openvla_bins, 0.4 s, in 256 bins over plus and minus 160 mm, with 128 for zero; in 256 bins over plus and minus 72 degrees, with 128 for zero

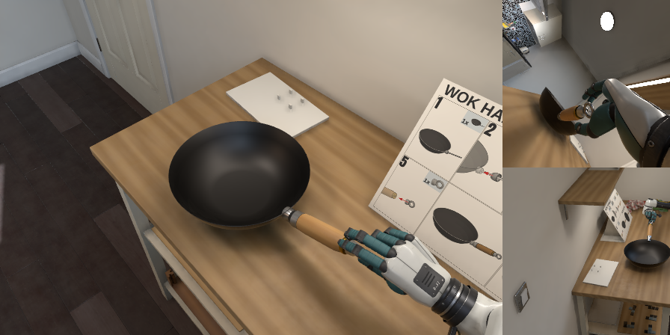R 175 138 686, -56 -23 80, -55 -61 -57, 51, tips 15 14 125, 24 80 125, 7 79 125, -10 40 66, -22 39 59. Base. Camera 732, -3 -68 -74

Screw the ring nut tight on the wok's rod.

128 128 128 128 128 128 94 128 138 128 128 119 128 128 118 128 128 128 128 128 128 128 128 128 128
